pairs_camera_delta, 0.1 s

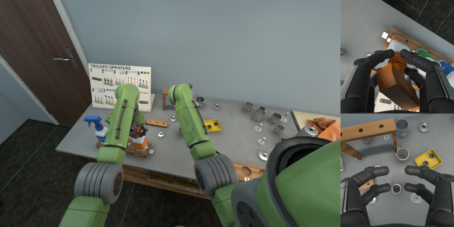R 94 -33 847, 22 16 96, 92 28 -26, 25, tips 18 -21 131, 18 21 131, -18 21 131, -18 -21 131. L -162 95 769, 0 67 74, -97 18 -16, 10, tips 19 12 146, 18 -13 145, -18 -14 146, -18 15 145. Base. Head -22 48. Camera 808, 0 -67 -74

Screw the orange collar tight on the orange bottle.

R: position x=+0 y=+0 z=+0 grip=+1 thumb thumb_x=+0 thumb_y=+0 thumb_z=+0 index index_x=+0 index_y=+0 index_z=+0 middle middle_x=+0 middle_y=+0 middle_z=+0 ring ring_x=+0 ring_y=+0 ring_z=+0 | L: position x=+0 y=-1 z=+0 rotation rx=-0.1 ry=+17.4 rz=+19.3 grip=-10 thumb thumb_x=-1 thumb_y=-12 thumb_z=-5 index index_x=+0 index_y=+15 index_z=-6 middle middle_x=+0 middle_y=+15 middle_z=-6 ring ring_x=+0 ring_y=-15 ring_z=-6 | base forward=+0 left=+0 turn_left=+0.0
